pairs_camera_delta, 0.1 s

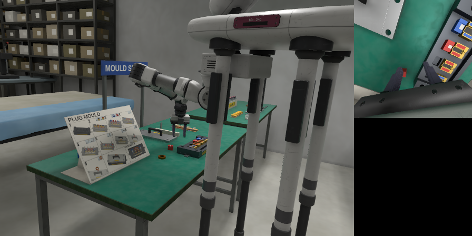R 12 99 1544, -6 96 29, 99 2 14, 54. Base. Camera 523, 6 -97 -22

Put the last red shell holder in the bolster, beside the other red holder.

position x=+0 y=+0 z=+0 | base forward=-3 left=+30 turn_left=+0.1
